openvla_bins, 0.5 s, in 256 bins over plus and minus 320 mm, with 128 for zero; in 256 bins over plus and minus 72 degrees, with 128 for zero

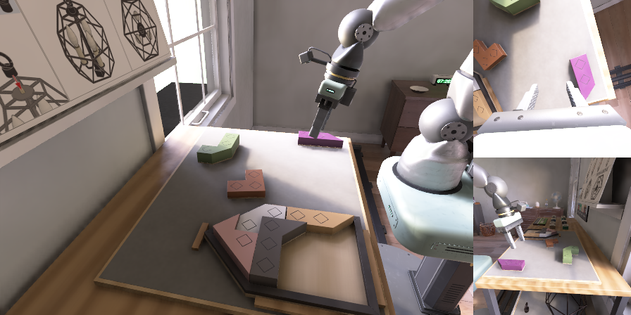R 198 -71 673, -21 83 52, 47 -38 80, 57. Base. Camera 392, -2 -85 -53

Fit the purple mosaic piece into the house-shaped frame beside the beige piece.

138 119 152 133 113 107 133 128 128 128
